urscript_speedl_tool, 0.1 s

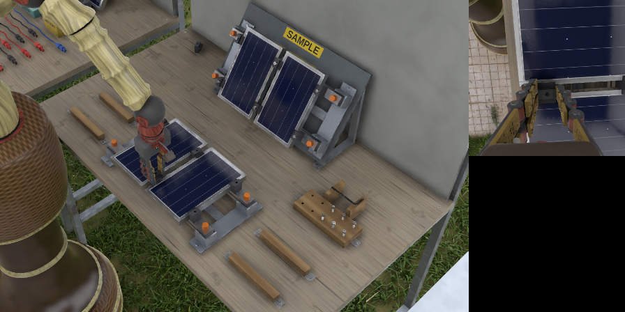R -234 1360 1219, -5 99 13, 74 -5 67, 29. Base. Camera 1475, 0 73 69, 100 0 0

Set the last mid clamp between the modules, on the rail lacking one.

speedl(in_tool([-0.002, 0.000, 0.006, 0.00, 0.00, 0.00]), a=5)
rq_move(255)
set_base([0.000, 0.000, 0.00])
